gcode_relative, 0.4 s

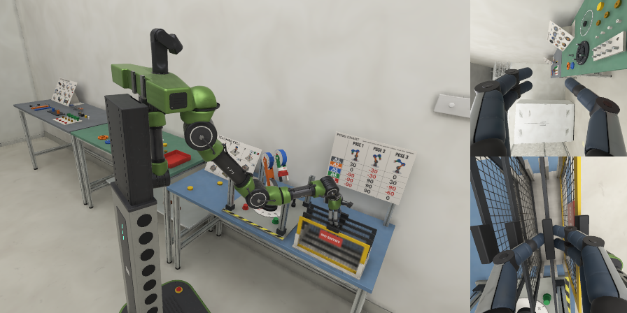R 697 -508 987, 8 -25 -97, -96 -28 0, 8, tips 0 -12 145, 12 13 146, -12 13 147. L 181 659 1176, 22 97 -7, -2 -7 -100, 49, tips 0 34 146, 12 -33 146, -12 -32 146. Base. Camera -441 -1098 1842, 57 71 -41, 80 -60 6

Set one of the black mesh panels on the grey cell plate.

T1 G91 G1 X0.3 Y0.0 Z22.1 A0.0 B0.0 C0.0 S0.0
T1 M100 (thumb) 0.0 3.7 -3.7
T1 M100 (index) 0.0 -3.2 -2.8
T1 M100 (middle) 0.0 -3.7 -2.8
T2 G91 G1 X0.0 Y0.0 Z0.0 A0.0 B0.0 C0.0 S49.2
